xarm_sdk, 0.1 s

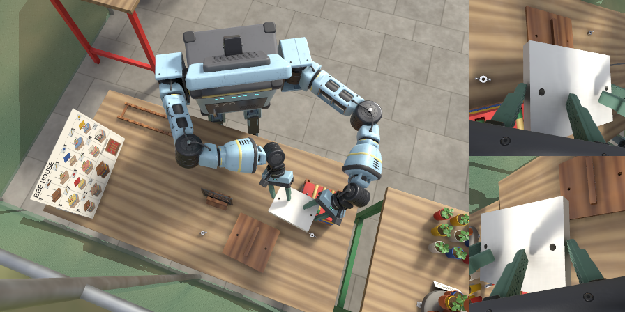R 518 130 233, 61 11 -79, -35 -85 -39, 55. L 595 239 233, 8 -62 -78, -70 -59 40, 55. Base. Camera 788 -48 1540, -34 1 -94, 12 99 -3
right.set_servo_cartesian([517.6, 130.0, 232.7, -153.4, -28.3, -36.0])
right.set_gripper_position(425)
left.set_servo_cartesian([595.0, 238.6, 232.8, 152.8, -28.7, -36.1])
left.set_gripper_position(429)
base.move(0.0, 0.0, 0.0)

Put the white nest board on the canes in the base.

right.set_servo_cartesian([519.5, 130.9, 234.7, -152.4, -28.4, -36.3])
right.set_gripper_position(411)
left.set_servo_cartesian([592.0, 233.9, 233.7, 152.2, -28.6, -36.6])
left.set_gripper_position(415)
base.move(0.2, 1.2, 0.3)
